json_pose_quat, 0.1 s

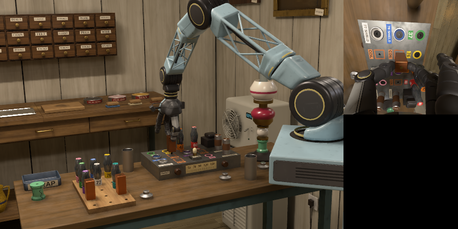R 697 -475 155, 4 -5 -100, 65 -75 6, 26, tips 0 -25 174, 30 100 175, 0 25 177, -30 99 175. Base. Camera 44 1346 669, 33 -92 -21, -94 -33 -3
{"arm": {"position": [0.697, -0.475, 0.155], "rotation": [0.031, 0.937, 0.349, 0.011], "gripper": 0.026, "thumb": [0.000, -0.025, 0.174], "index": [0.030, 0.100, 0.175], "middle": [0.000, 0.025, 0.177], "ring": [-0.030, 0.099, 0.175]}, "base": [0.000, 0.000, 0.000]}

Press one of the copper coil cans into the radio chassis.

{"arm": {"position": [0.697, -0.474, 0.154], "gripper": 0.012, "thumb": [0.000, 0.015, 0.153], "index": [0.030, 0.099, 0.175], "middle": [0.000, -0.034, 0.137], "ring": [-0.030, 0.096, 0.176]}}
